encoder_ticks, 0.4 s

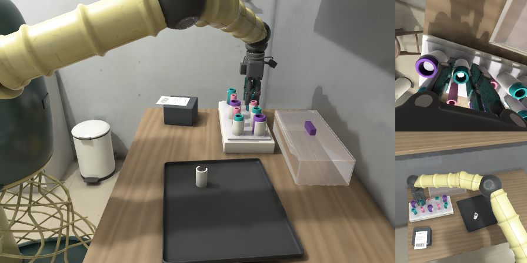R joints 111 3 56 68 124 71 -117, 866 130 100, -1 0 -100, -18 -98 0, 34. Torso joints 555. Base. Camera 488 -894 526, 15 87 -47, 99 -17 0
3312,2081,2688,2818,3460,2853,712,34,555,0,0,2048

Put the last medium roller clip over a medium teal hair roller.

3311,2081,2687,2819,3459,2852,712,49,554,0,0,2048
